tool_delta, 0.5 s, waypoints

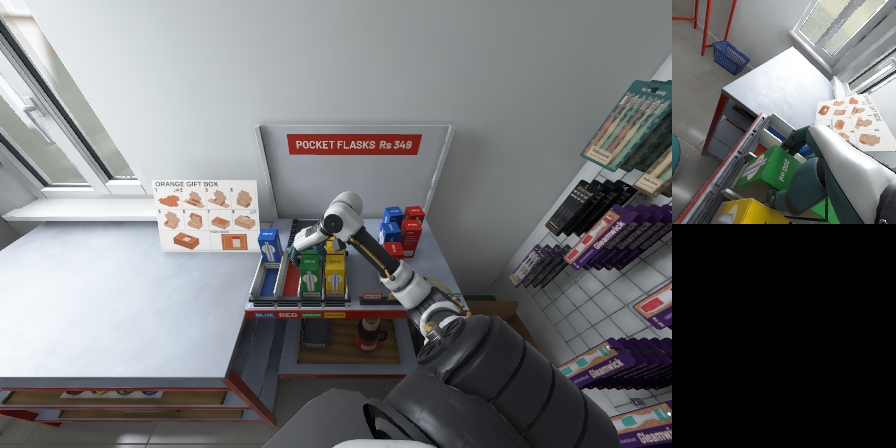R -79 526 435, -1 100 1, -100 -1 0, 51, tips 15 12 125, 24 79 125, 6 78 126, -10 43 56, -22 42 51. Base. Head -40 40. Camera 674, 0 65 76, 100 0 0

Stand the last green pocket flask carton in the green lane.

R500500502500500500508t500496500i500504500m500504500r500500500l500500500 B500500500 E501500
